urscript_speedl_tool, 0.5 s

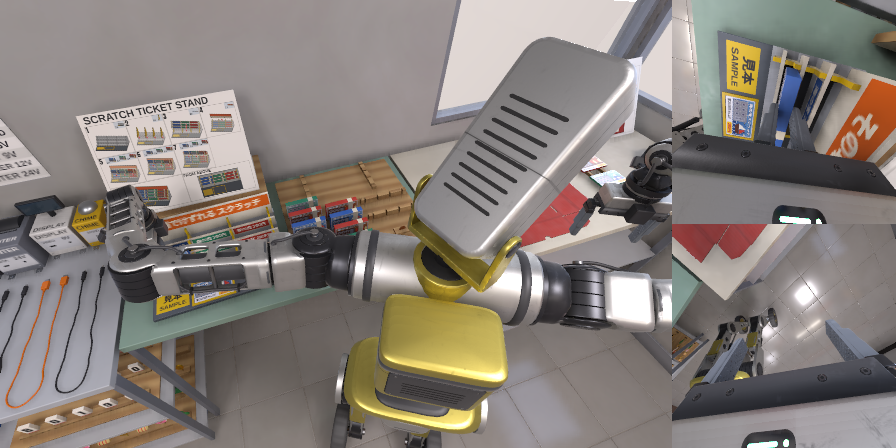R 575 575 465, 0 100 0, 98 0 -20, 110. L -509 729 547, 0 100 0, -34 0 94, 17. Base. Camera 852, -2 75 66, 100 3 0

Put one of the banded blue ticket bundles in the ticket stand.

speedl(in_tool([0.000, 0.000, 0.000, 0.00, 0.00, 0.00]), a=5) # right
rq_move(0) # right
speedl(in_tool([0.000, 0.001, 0.048, 0.00, 0.00, 0.00]), a=5) # left
rq_move(255) # left
set_base([0.000, 0.000, 0.000])
